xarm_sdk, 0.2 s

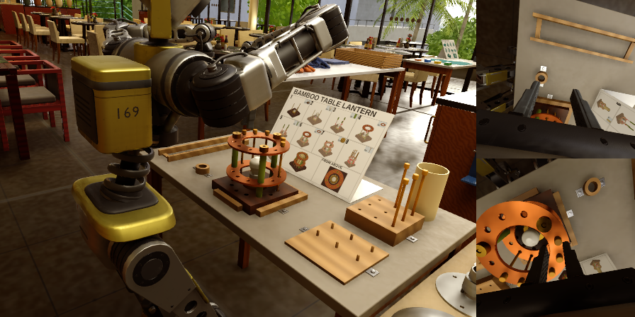R 366 78 971, 1 3 -100, 15 99 3, 24. L 346 300 1002, 1 0 -100, 100 1 1, 51. Base. Camera -325 -745 1297, 58 72 -38, 79 -61 7
right.set_servo_cartesian([366.1, 77.9, 971.2, 178.4, 0.3, 171.6])
right.set_gripper_position(187)
left.set_servo_cartesian([345.5, 300.3, 1001.6, 179.6, 0.2, 90.6])
left.set_gripper_position(397)
base.move(0.0, 0.0, 0.0)

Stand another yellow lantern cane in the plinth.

right.set_servo_cartesian([389.4, 41.2, 991.2, 178.3, 0.2, 171.6])
left.set_servo_cartesian([345.9, 300.2, 1001.6, 179.6, 0.1, 90.6])
base.move(0.1, 0.0, 0.0)
